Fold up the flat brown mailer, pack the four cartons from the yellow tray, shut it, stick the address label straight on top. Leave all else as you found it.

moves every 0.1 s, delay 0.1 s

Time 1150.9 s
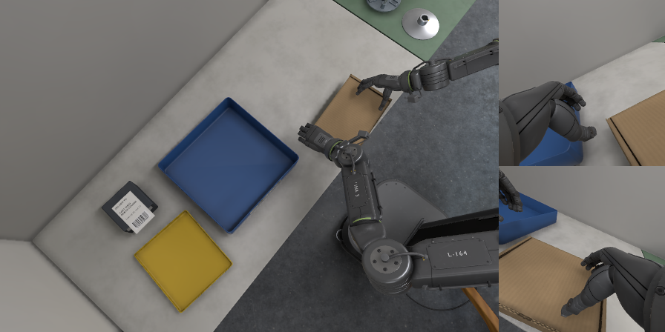C573 R603752383475593474421496562075t513495605i518583605m503583605r489582602l476583588e704703401 L554748346498593536583522448040t513487605i518435606m503435606r490434602l477432592e578682251

R525481542521493500500 L484499434498493514500
R525484544522493500500e524477518 L483499435498493514500
R523487540520493500500 L483498435498493513500
R519489533517494500500 L484498435499493513500
R514492521511496500500 L484498434499493514500
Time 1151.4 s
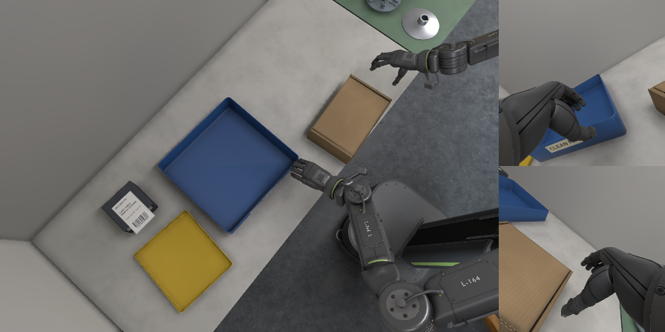C573 R613745401476597500416479550075t513495605i518583605m503583605r489583602l476583588e714694409 L546747318475591533582538456040t513487605i518435606m503435606r490434602l477432592e583678230

R508495511 L484498435499493514500
L483498435499493514500
L483498436499494514500
L485498442499494513500
L488499451499495511500
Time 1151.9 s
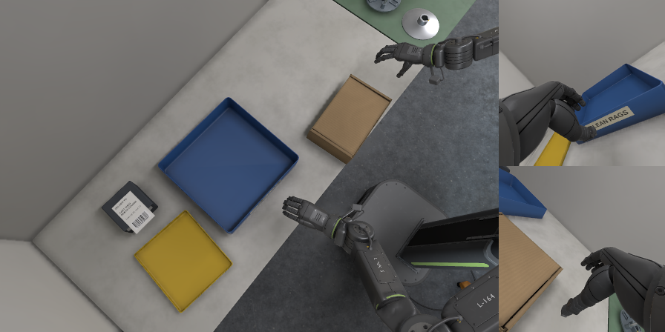C573 R615743405476597506414475546075t513495605i518583605m503583605r489583602l476583588e718691411 L538746290454585528576553463040t513487605i518435606m503435606r490434602l477432592e590672216

L493499468499496507500
L497499483
hold
hold
hold
hold
